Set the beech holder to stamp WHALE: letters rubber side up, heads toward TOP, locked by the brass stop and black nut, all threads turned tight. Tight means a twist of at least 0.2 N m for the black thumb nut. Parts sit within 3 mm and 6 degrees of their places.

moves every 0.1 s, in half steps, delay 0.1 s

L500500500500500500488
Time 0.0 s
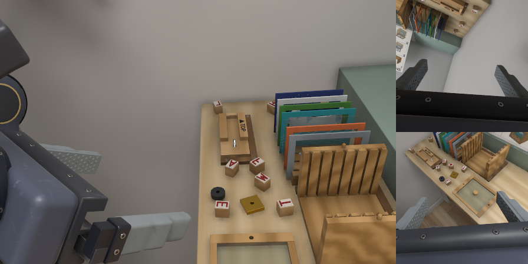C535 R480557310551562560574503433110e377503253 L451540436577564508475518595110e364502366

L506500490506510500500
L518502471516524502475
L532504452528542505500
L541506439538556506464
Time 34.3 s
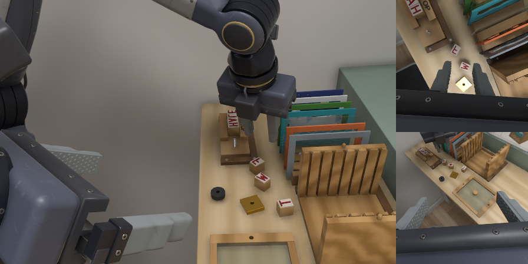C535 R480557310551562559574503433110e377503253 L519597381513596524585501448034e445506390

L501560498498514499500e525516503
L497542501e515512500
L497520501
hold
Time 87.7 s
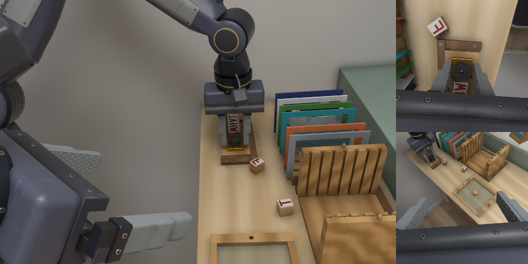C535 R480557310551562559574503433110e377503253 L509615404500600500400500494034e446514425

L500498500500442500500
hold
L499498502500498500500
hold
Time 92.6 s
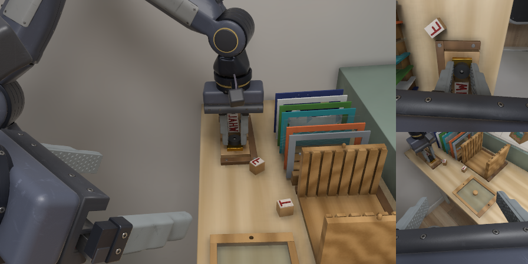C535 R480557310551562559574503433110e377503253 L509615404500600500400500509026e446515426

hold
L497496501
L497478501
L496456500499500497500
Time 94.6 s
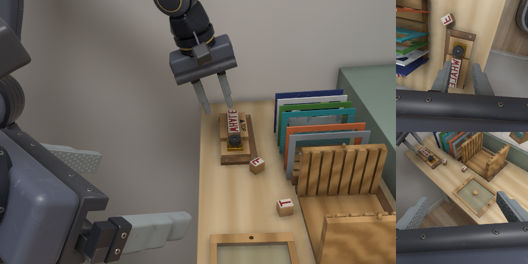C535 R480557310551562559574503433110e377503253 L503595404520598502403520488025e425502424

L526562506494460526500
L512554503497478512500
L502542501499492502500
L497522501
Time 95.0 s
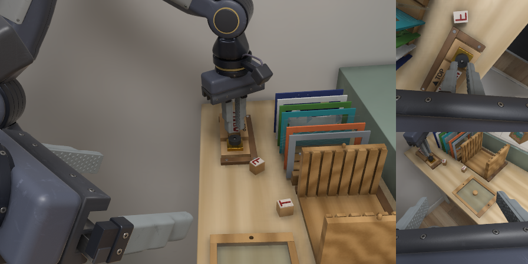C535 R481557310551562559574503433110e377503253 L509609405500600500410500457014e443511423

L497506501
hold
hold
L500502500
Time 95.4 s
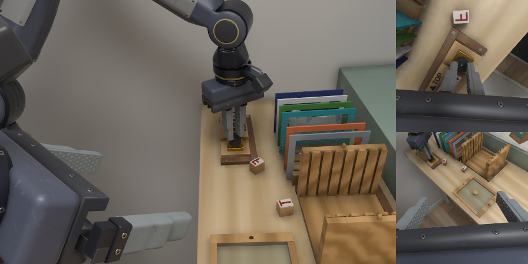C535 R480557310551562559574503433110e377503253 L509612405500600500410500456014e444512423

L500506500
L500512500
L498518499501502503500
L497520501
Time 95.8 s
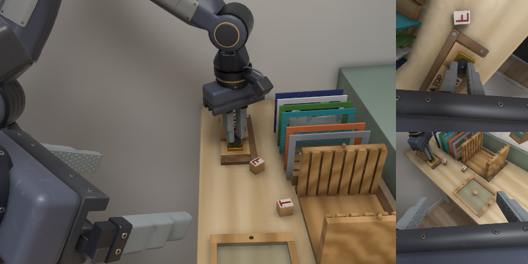C535 R480557310551562560574503433110e377503253 L509613405500600500410500457014e445513423

L497526501500504500500
L497526501500522500500e508516514
L497526501500544500500
L497526503500554500500
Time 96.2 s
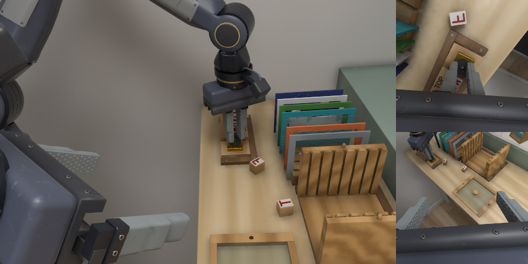C535 R480557310551562560574503433110e377503253 L509613405500600500406500467014e446514424

L497526503500554500500
L496526505500536500500
hold
hold
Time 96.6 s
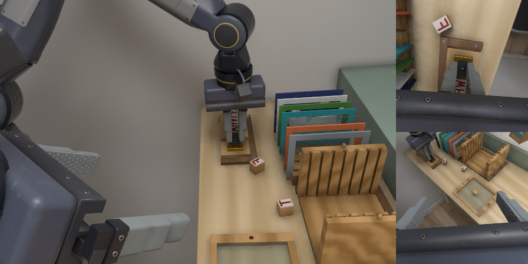C535 R480557310551562560574503433110e377503253 L509613404500600500400500497014e446515427

L498526506500524500500
L498526506500548500500
L497526507500556500500
L499526508500552500500
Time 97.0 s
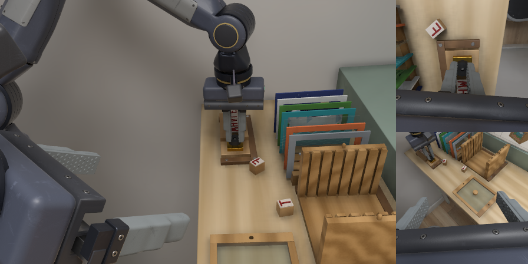C535 R480557310551562560574503433110e377503253 L509613404500600500402500519014e446516428

L499526508500534500500
hold
hold
L501532509
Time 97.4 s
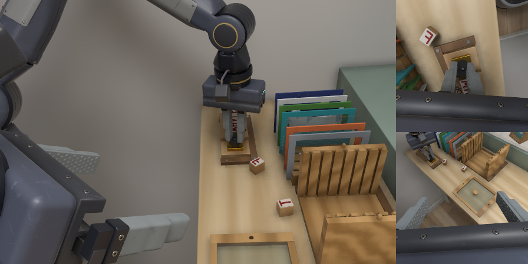C535 R480557310551562560574503433110e377503253 L509613404500600500407500537014e446517429

L500536511
L502540512500506500500
L502542512500512500500
L501542513501526498500
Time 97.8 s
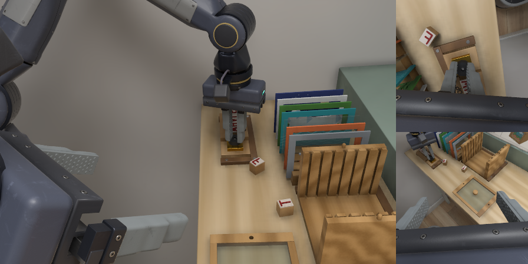C535 R480557310552562560574503433110e377503253 L509613404500600500408500539014e446517429

L501542513500538500500
L501542513500544500500
L504542512500540500500
L502542512500526500500
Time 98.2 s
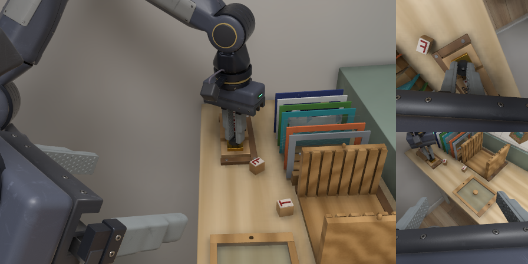C535 R480557310552562560574503433110e377503253 L509613404500600500423500563014e446518431

hold
hold
L502526512
L501512509
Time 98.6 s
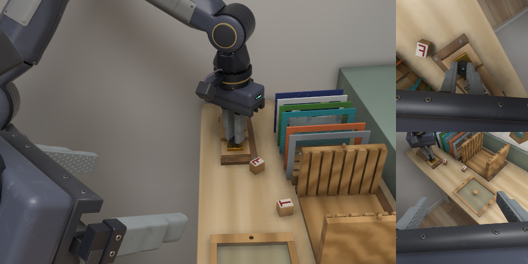C535 R480557310552562560574503433110e377503253 L509613404500600500425500566014e446518431

L501494509
L500474506501502498522
L492446499501502492500
L482430497502502484500
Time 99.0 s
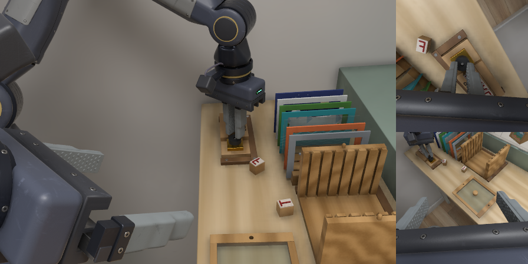C535 R481557311551562559574503433110e377504253 L509610405500600500426500567014e444517431

L472430495501500475500
L465440495504500469500
L465446497504500469500
L471452497502500473500
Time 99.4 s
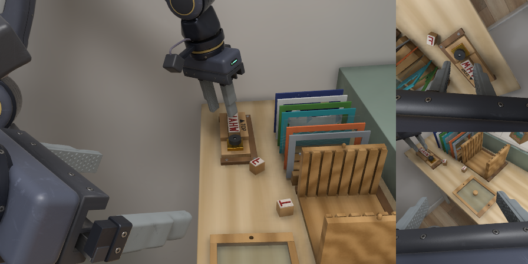C535 R480557310551562560574503433110e377503253 L503595404521598503427513568036e427506429

L479458498501500481500
L487464499502500490500
L496482500
L498496499
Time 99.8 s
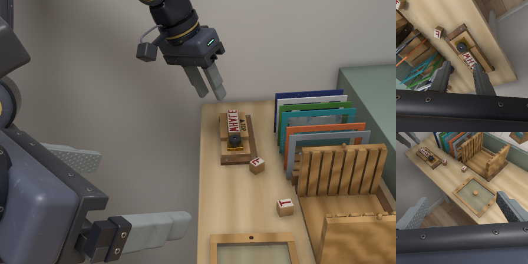C535 R480557310551562560574503433110e377503253 L499586404532594504430521568036e413500426

hold
hold
hold
hold
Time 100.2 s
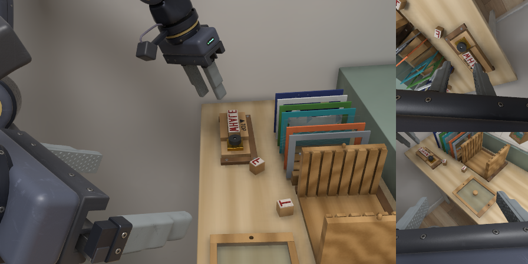C535 R480557310551562560574503433110e377503253 L499586404532595504429521568036e413499426

hold
hold
hold
hold
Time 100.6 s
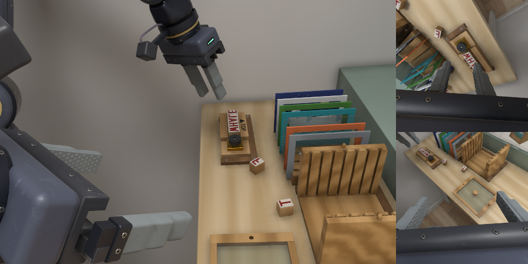C535 R480557310551562560574503433110e377503253 L499587404532595504429521568036e413499426

hold
L498498499
done
